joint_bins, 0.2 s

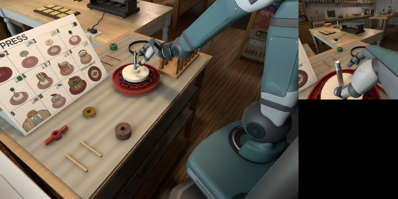R joints -7 5 136 -21 57, 569 97 129, 46 56 -69, 81 -57 8, 40, tips 15 9 124, 15 84 125, 6 44 74. Torso joints 486. Base. Camera -62 453 572, 61 -40 -68, -54 -84 0

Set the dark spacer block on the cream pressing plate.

131 100 121 167 86 105 128 128 128 128 128 128 128 128 128 128 128 128 128
